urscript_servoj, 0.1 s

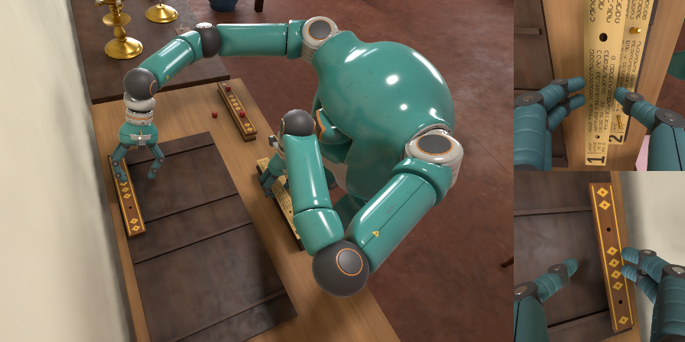R joints 95 51 -54 80 -97 73 -129, 655 -99 92, 27 36 -89, 96 -11 25, 51, tips 0 -34 145, 12 33 147, -12 34 147. L joints 101 48 -63 135 -90 98 -73, 321 62 80, 1 1 -100, -100 2 -1, 33, tips 0 26 145, 12 -24 146, -12 -24 146. Torso joints 399. Base. Camera 644 445 793, -33 -51 -80, -91 41 11
servoj([1.6494, 0.8919, -0.9421, 1.3985, -1.7003, 1.2748, -2.2566]) # right
rq_move(152) # right
set_thumb([0.000, -0.034, 0.145]) # right
set_index([0.012, 0.033, 0.147]) # right
set_middle([-0.012, 0.034, 0.147]) # right
servoj([1.7560, 0.8302, -1.1025, 2.3510, -1.5673, 1.7070, -1.2674]) # left
rq_move(189) # left
set_thumb([0.000, 0.026, 0.145]) # left
set_index([0.012, -0.024, 0.146]) # left
set_middle([-0.012, -0.024, 0.146]) # left
set_torso([0.399])
set_base([0.000, 0.000, 0.0000])

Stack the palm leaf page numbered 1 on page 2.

servoj([1.6462, 0.8557, -0.9392, 1.2710, -1.6894, 1.2386, -2.3631]) # right
set_thumb([0.000, -0.035, 0.145]) # right
set_index([0.012, 0.034, 0.147]) # right
servoj([1.7639, 0.8024, -1.1068, 2.3422, -1.5672, 1.7072, -1.2470]) # left
rq_move(220) # left
set_thumb([0.000, 0.021, 0.144]) # left
set_index([0.012, -0.020, 0.145]) # left
set_middle([-0.012, -0.021, 0.145]) # left
set_base([0.000, 0.000, -0.0001])
